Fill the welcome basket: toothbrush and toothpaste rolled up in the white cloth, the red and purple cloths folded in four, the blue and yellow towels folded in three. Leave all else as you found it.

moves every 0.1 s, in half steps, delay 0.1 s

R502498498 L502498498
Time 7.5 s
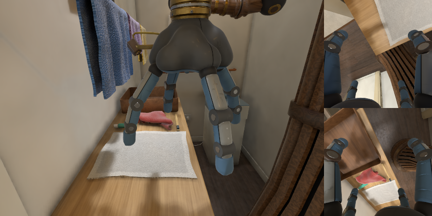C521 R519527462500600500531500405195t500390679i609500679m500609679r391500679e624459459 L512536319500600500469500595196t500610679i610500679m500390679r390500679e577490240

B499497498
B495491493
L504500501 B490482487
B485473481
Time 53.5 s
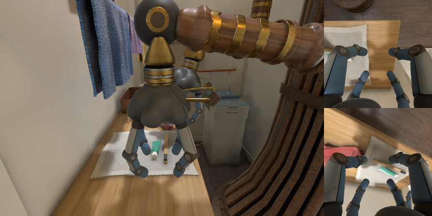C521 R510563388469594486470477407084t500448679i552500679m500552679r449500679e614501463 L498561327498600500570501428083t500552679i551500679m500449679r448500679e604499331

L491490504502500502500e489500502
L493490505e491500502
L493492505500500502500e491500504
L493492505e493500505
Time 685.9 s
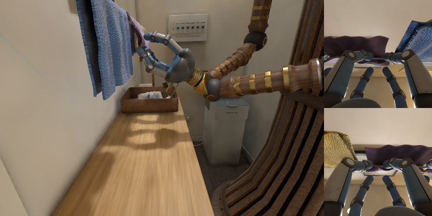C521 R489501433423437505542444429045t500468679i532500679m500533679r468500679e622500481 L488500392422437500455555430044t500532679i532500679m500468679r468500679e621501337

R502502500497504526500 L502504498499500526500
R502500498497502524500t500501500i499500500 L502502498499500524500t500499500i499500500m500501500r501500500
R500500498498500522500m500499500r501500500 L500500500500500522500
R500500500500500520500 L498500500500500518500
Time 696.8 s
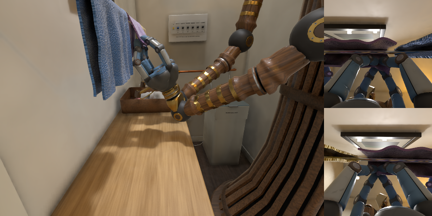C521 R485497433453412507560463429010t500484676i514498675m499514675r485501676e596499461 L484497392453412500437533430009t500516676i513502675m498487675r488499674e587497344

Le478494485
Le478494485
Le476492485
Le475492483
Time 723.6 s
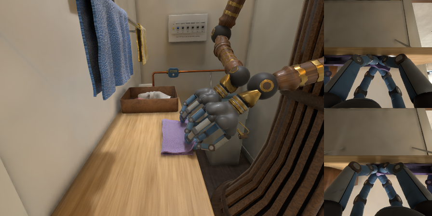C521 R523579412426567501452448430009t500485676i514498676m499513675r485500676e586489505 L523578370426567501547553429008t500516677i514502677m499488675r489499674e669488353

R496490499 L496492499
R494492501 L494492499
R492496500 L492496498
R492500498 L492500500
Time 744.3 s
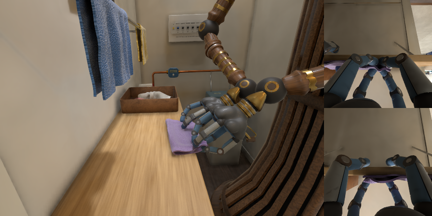C521 R527586410420560501457443430066t500458679i543500679m500543679r457500679e564484492 L530582371425567501546553429012t500516675i514502674m499484675r484498675e670487339

L504498501t500505501i505498502m501497501r497502501
Rr503497500 L504498501t500513503i515499504m501487503r487501503
Rm502498500 L504500499t500509503i512498505m501491504r490501504
L504500499t500510502i514499503m501488503r487501503
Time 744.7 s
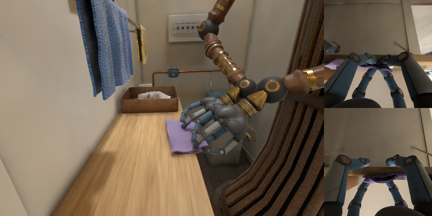C521 R527586410420560501457443430066t500458679i542500679m500543679r457500679e564484492 L531582371426567501546553429032t500526678i525500678m500475678r475500678e670487339

Lt500507500m500492501r491500501
Lt500505500m500494500r494500500
Rr502497499
hold
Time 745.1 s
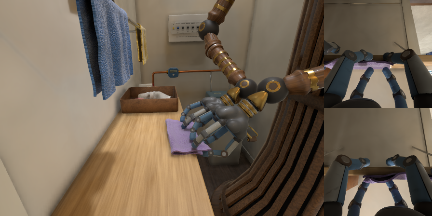C521 R527586410420560501457443430065t500458679i543500679m500543679r457500679e564484492 L531582371426567501546553429046t500533679i533500679m500467679r467500679e670487339

Lt500503500i503500500m500497500r497500500
Rm501499499 L504500501
hold
L504502501t500504500i504500500m500496500r496500500
Lt500503500m500497500r497500500
L504500499t500506500i506500500m500494500r494500500
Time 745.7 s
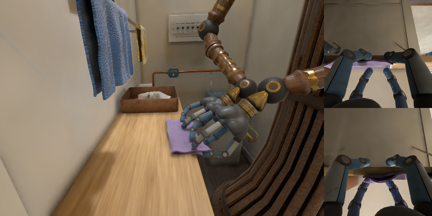C521 R527586410420560501457443430066t500458679i543500679m500543679r457500679e564484492 L532582371426567501546553429054t500537679i537500679m500463679r463500679e671487339

L506500499498500498500t500502500i503500500m500497500r497500500
L512500500t500504500i504500500m500496500r496500500
Rm501498500 L518498502i503500500m500497500r497500500
L527498499500500498500t500503500i503500500m500497500r497500500
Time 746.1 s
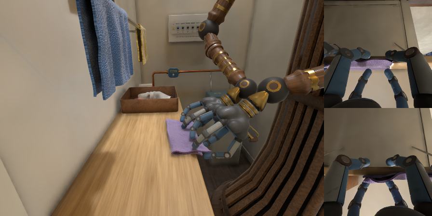C521 R527586410420560501457443430066t500458679i543500679m500543679r457500679e564484492 L533583371426568501547552429064t500542679i541500679m500459679r459500679e672486339

L533498499t500502500i503500500m500497500r497500500
L535500499501500496500t500502500
L535498499
R502500498 L535494491499500496500
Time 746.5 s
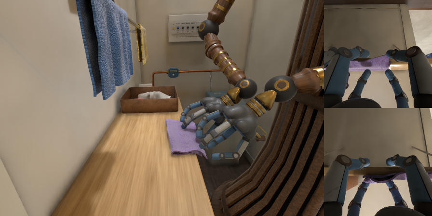C521 R527586410420560501457443430066t500458679i543500679m500543679r457500679e564484492 L540582370428569501548551429069t500544679i544500679m500456679r455500679e677483338

R504498499500500498500 L535488479499500496500
R504496499 L534478464501500494500
R504492499500500498500 L532472451501500494500
R504490499501500496500m501499500 L526468444499500494500
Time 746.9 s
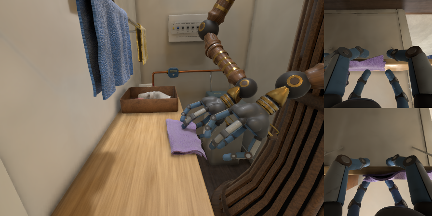C521 R528586410420560501457444430065t500458679i542500679m500542679r458498679e564484492 L548579364431572501550549429070t500545679i545500679m500455679r455500679e682478329

R506490499 L518464442499500494500
R514490501499500496500m499501500r501501500 L506458440499500494500
R524492501499500494500r499502500 L496452438500500492500
R533490500499502494500e497498504 L491446435500500492500
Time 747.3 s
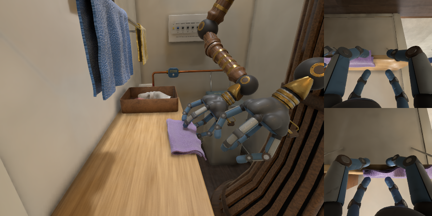C521 R531584410423564501454446430065t500458679i542500679m500542679r459498678e563483494 L550569349436577501553546429070t500545679i545500679m500455679r455500679e684473314

R539490500500502492500r498502500 L491444433500500492500
R536488501500500490500 L491450441499500494500e490478437
R526486501500500488500 L495458454499500496500e491480451
R511478498501500484500 L497468467498498498500e496484469
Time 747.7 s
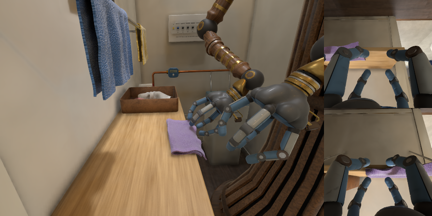C521 R538582410427569501451448430065t500458679i542500679m500542679r457500678e562482496 L548559337440580502555543428070t500545679i545500679m500455679r455500679e681468299

R495470493500500478500 L501478476498498498500e498488481
R486460489500500471500 L501484484
R481456484500500467500 L501488486
R480462480500500467500 L502490488500500500500
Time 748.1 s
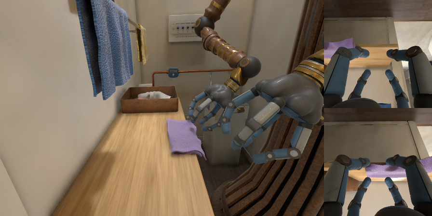C521 R536574407444583501440461430065t500458679i542500679m500542679r457500678e558477501 L547554331441581501556542429070t500545679i545500679m500455679r455500679e681465295

R478470477500500467500 L503494495500500498500
R476482479500500471500 L502496498
R474494478499500473500
R471500480499500473500
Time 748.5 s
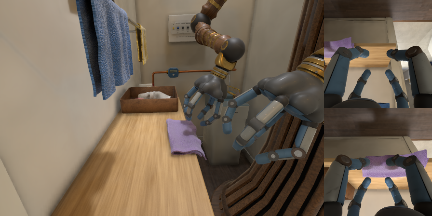C521 R532570402462593501434474430065t500458679i542500679m500542679r457500678e554475500 L548554330442581501557541429070t500545679i545500679m500455679r455500679e681465294

R468498477497500475500
R466498477499500475500
R466498477499500475500
R467498479498500479500e475490472
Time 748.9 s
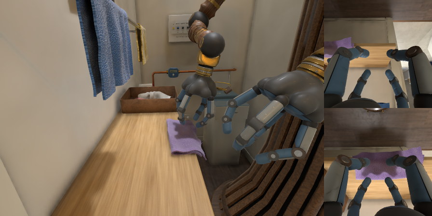C521 R525570397481598501430487430065t500458679i542500679m500543679r457500678e550473495 L548554330442581501557541429070t500545679i545500679m500455679r455500679e681465294

R471498482499500484500
R476498485498500487500
R482498490500500490500
R491498496
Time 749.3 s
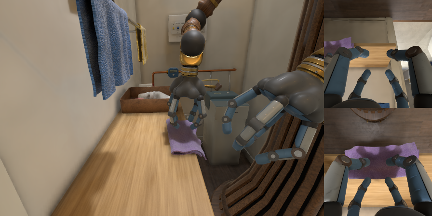C521 R519570393494600501428496430065t500458679i542500679m500543679r457500678e546472490 L548554330442581501557541429070t500545679i545500679m500455679r455500679e681465294

hold
hold
hold
hold
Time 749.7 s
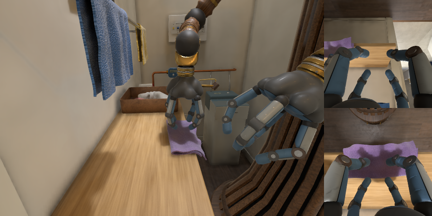C521 R518570392495600501429497430065t500458679i542500679m500543679r457500678e545472489 L548554330442581501557541429070t500545679i545500679m500455679r455500679e681465294

R501500504
hold
hold
hold
Re512508502
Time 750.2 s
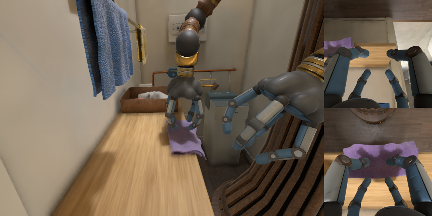C521 R518570393495600501429497430065t500458679i542500679m500543679r457500678e545472489 L548554330442581501557541429070t500545679i545500679m500455679r455500679e681465294

Re533526500
Re551542498
Re554542495
Re553540490
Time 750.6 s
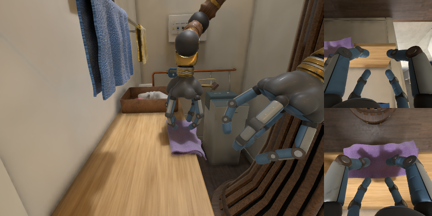C521 R518570393496600500429497430065t500458679i542500679m500543679r457500678e554479489 L548554330442581501557541429070t500545679i545500679m500455679r455500679e681465294

Re553538488
Re554536484
Re555534482
Re553532480
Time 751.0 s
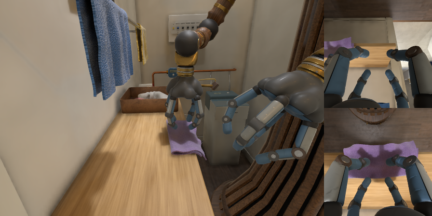C521 R518570393496600500429497430065t500458679i542500679m500543679r457500678e566487485 L548554330442581501557541429070t500545679i545500679m500455679r455500679e681465294

Re554528476
Re552526474
Re550524473
Re549522471
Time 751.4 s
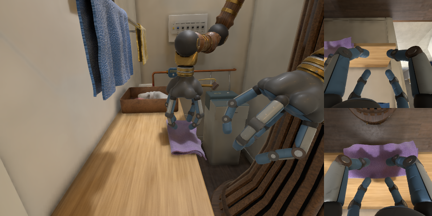C521 R518570393496600500429497430065t500458679i542500679m500543679r457500678e578493480 L548554330442581501557541429070t500545679i545500679m500455679r455500679e681465294

Re547520469
Re545518468
Re543516468
Re539512469
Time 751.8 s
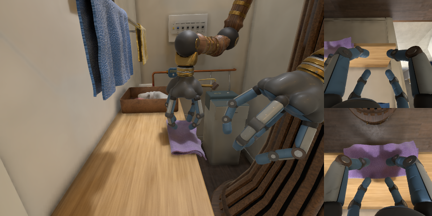C521 R518570393496600500429497430065t500458679i542500679m500543679r457500678e588497473 L548554330442581501557541429070t500545679i545500679m500455679r455500679e681465294

R502498502e529508477
hold
hold
R500500502t500499500i501500500m500501500
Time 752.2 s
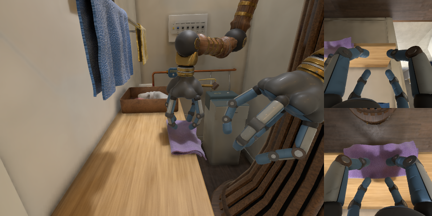C521 R518570393495600501429497430065t500458679i542500679m500543679r457500678e592498470 L548554330442581501557541429070t500545679i545500679m500455679r455500679e681465294

R496510497498500498500t500497500i503500500m500503500r498500500
R493518493497500493500
R491524492499500494500t500496500i504500500m500504500r496500500
R491526494499500496500
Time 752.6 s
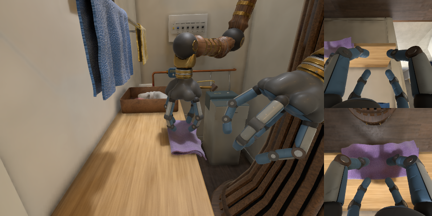C521 R517573391498600500428499430071t500455679i545500679m500545679r455500679e585496470 L548554330442581501557541429070t500545679i545500679m500455679r455500679e681465294

R495522495
R498518500
R502516500
R504512501
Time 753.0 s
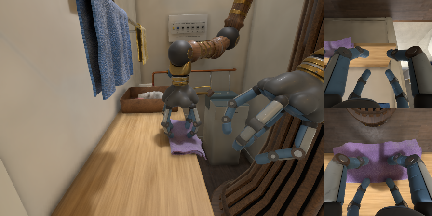C521 R516578390500600500428500430074t500452679i547500679m500546678r453500678e583496469 L548554330442581501557541429070t500545679i545500679m500455679r455500679e681465294

Rm500503501
R502506502i501500500
R495504505500496500500i502500500m499505502r499499501
R490504508500490500500m499506502r498499501
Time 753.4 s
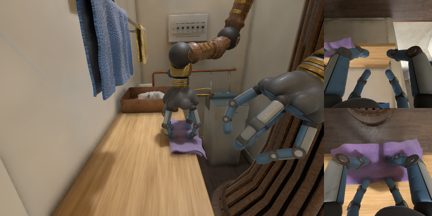C521 R516579390499600499429499430072t500453679i546500679m501544678r453500678e583496470 L548554330442581501557541429070t500545679i545500679m500455679r455500679e681465294

R481504513500484500500m499506502
R474502515500478500500t500499500
R472502519500474500500r497500501
R474504519500472500500i501499500m498504501
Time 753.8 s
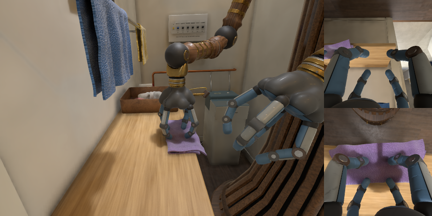C521 R511579393500600499441499419076t500452679i548501679m501547679r454500678e578494471 L548554330442581501557541429070t500545679i545500679m500455679r455500679e681465294

R476504520500472500500r496500501
R480502520500472500500i501498501m498504501
R479502522502470500500e472486517
R479504522502468500500e472486519
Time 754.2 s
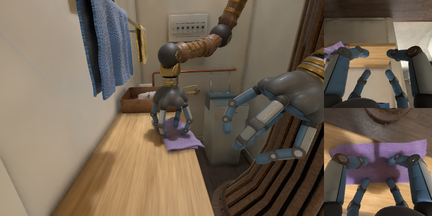C521 R506579396500600500461500408076t500452679i548501679m500548679r453500678e572491475 L548554330442581501557541429070t500545679i545500679m500455679r455500679e681465294

R479504524500466500500r496500502e476488520
R481504525500464500500i501497501e480488518
R483504525500464500500m498503501e480486518
R487504524500466500500i502497501r496500501
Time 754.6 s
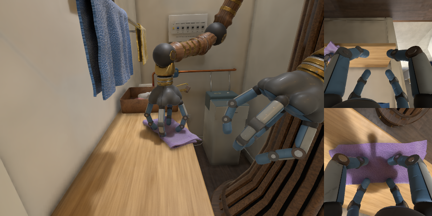C521 R502579400500600499483499401077t500452679i547501679m500548679r453500679e568489479 L548554330442581501557541429070t500545679i545500679m500455679r455500679e681465294

R491504523500466500500
R496504522500468500500t500499501r495499501
R498504520502468500500m499502501
R500504518502468500500i503496501m500502501
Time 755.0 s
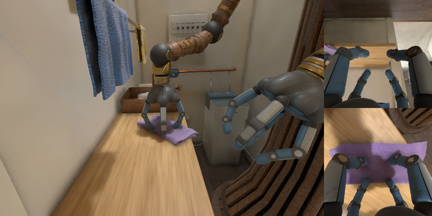C521 R500579404500600499508499400076t500453679i547501679m499549679r452500679e566487483 L548554330442581501557541429070t500545679i545500679m500455679r455500679e681465294

R505504517500468500500
R507504518500470500500m501501500
R507504518500470500500i504497500
R509504518502470500500
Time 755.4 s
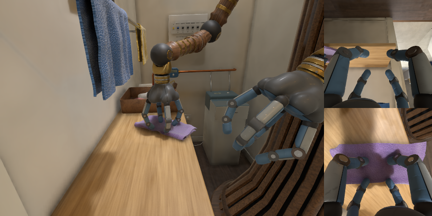C521 R500579407500600499534499406075t500453679i547499679m498548679r451500679e565486487 L548554330442581501557541429070t500545679i545500679m500455679r455500679e681465294

R509504514502472500500m502502500r498500500
R510504512500476500500t500497500i504498501m502503501e489490516
R510504510500476498500r499500500e489490516
R512504511500476498500i503499501m502503501
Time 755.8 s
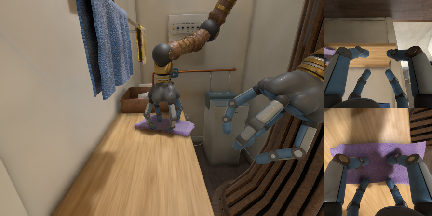C521 R501579409499600499549500413075t500453679i548499678m499547679r451499679e563484490 L548554330442581501557541429070t500545679i545500679m500455679r455500679e681465294

R516504509500478500500t500498501m502503501r499501501
R516504509500480500500i503500501
R515504507500484498500r499501501
R511504506500490498500
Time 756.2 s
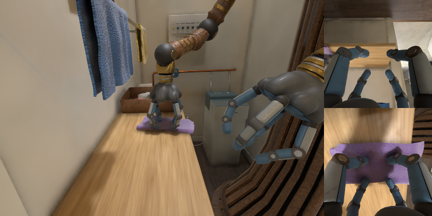C521 R504579411500600499563500422077t500451679i548499678m500547679r452499679e563483493 L548554330442581501557541429070t500545679i545500679m500455679r455500679e681465294

R507504504r499502500
R505504503m502503501
Ri503500502
Rt500499500
Rt500501500m501503501
Rt500501500i503501501
R505504503500498500500
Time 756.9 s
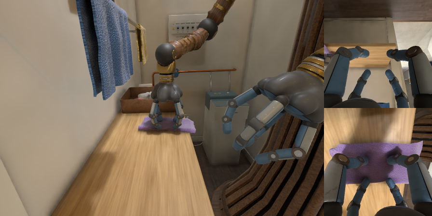C521 R504579411500600499564500423076t500452679i548499679m500548679r452500679e563483494 L548554330442581501557541429070t500545679i545500679m500455679r455500679e681465294

R508504502502494500500
R510506502502490500500t500499500r499501501
R512506502500490500500
R512506502500490500500
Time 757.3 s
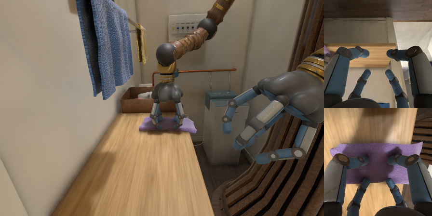C521 R505579411500600500569500428076t500452679i548500679m500548679r452500679e562483494 L548554330442581501557541429070t500545679i545500679m500455679r455500679e681465294

R512506502
hold
R508496502t500501500m501502500
R510486502501500504500i499500500m501500500r501500500
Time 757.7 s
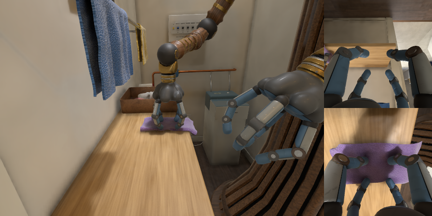C521 R506578411499600500570501429077t500453679i549500680m501549679r452501679e563483495 L548554330442581501557541429070t500545679i545500679m500455679r455500679e681465294

R507476504501500506500i499500500
R509470504500498508500i499500499m500498500
R517474506500498512500i499500499m499498500
R529484506501500516500i498500500m499499500r501500500
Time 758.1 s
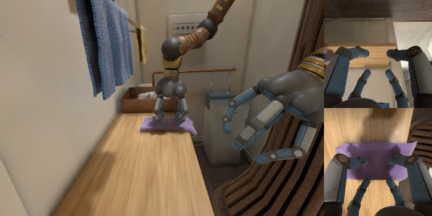C521 R508573411492600500570506429075t500453679i547500679m501547679r453500679e566483499 L548554330442581501557541429070t500545679i545500679m500455679r455500679e681465294

R545486507500500520500t500501500i499500500m499499500
R560488508499500524500
R568490508501500527500
R570492506501500527500i499500500m500499500r502500500
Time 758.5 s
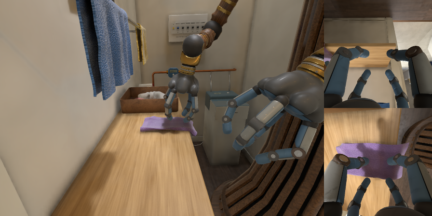C521 R519571413474597500568518429073t500454679i546500679m500546679r454500679e575484508 L548554330442581501557541429070t500545679i545500679m500455679r455500679e681465294

R562494506501500525500r501500500
R552498506502500523500
R542504502500500522500
R535510501500500522500
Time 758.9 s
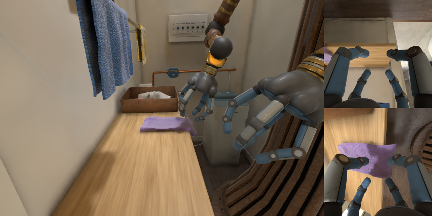C521 R530570413456590500563531429072t500454679i545500679m500546679r455500679e579483513 L548554330442581501557541429070t500545679i545500679m500455679r455500679e681465294

R531516500500500522500
R528522502500500520500
R524522501500500518500
R522522500501500516500e485500485
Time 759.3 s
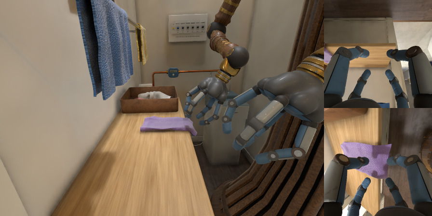C521 R536575413441581500557542429072t500454679i545500679m500546679r455500679e581485512 L548554330442581501557541429070t500545679i545500679m500455679r455500679e681465294

R518520502502500513500e444486476
R512518502500500510500e417476469
R504512501499500506500e431478470 L500500500
R502504500500500502500e469490483
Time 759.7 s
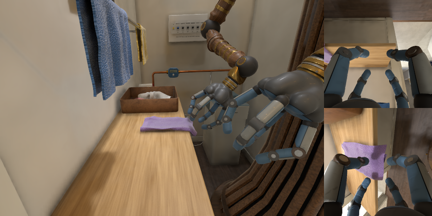C521 R538578413436577500554546429072t500454679i545500679m500546679r455500679e567481506 L548554330442581501557541429070t500545679i545500679m500455679r455500679e681465294

hold
hold
hold
hold
